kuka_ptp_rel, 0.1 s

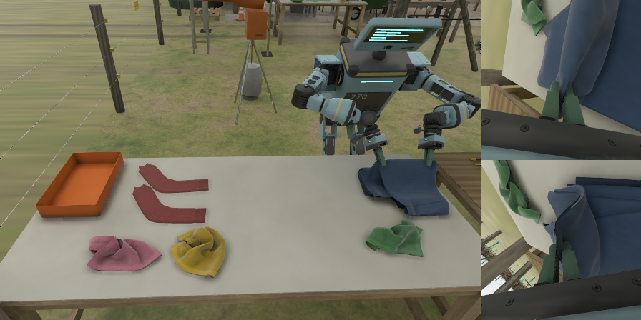R joints 117 40 -99 105 -130 53 -14, 628 -130 142, 65 24 -72, -74 2 -67, 7. L joints 103 32 -81 100 -134 63 -23, 634 78 137, 64 -27 -72, -75 2 -67, 7. Torso joints 409. Base. Camera 1662 -844 931, -81 7 -58, 7 100 1

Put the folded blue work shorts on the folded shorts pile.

R: PTP_REL {A1 -1.04, A2 0.48, A3 -0.33, A4 1.41, A5 -2.21, A6 0.21, A7 1.64}
R: GRIP(4.4)
L: PTP_REL {A1 -0.96, A2 0.44, A3 -0.48, A4 1.54, A5 -1.74, A6 0.29, A7 1.30}
L: GRIP(6.5)
